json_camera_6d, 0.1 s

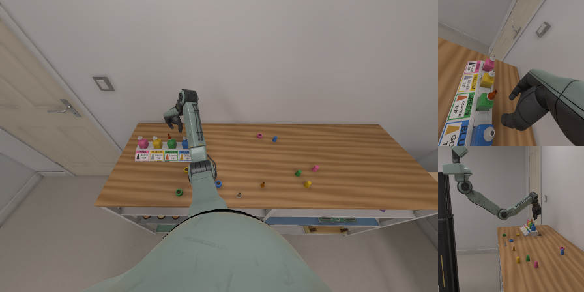R -255 -104 862, 0 63 77, -87 -38 31, 24, tips 19 26 149, 20 86 151, 8 52 89, -13 48 79. Base. Head 5 50. Camera 758, 0 -64 -77
{"arm": {"position": [-0.255, -0.104, 0.862], "rotation": [-0.491, 0.673, -0.554, -0.871, -0.381, 0.310], "gripper": 0.024, "thumb": [0.019, 0.026, 0.149], "index": [0.020, 0.086, 0.151], "middle": [0.008, 0.052, 0.089], "ring": [-0.013, 0.048, 0.079]}, "base": [0.000, 0.000, 0.000], "head": [0.080, 0.879]}

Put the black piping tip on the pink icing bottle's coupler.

{"arm": {"position": [-0.207, -0.095, 0.884], "rotation": [-0.366, 0.716, -0.594, -0.931, -0.284, 0.231], "gripper": 0.024, "thumb": [0.019, 0.026, 0.149], "index": [0.020, 0.086, 0.151], "middle": [0.008, 0.053, 0.090], "ring": [-0.013, 0.048, 0.079]}, "base": [0.000, 0.000, 0.000], "head": [0.082, 0.880]}
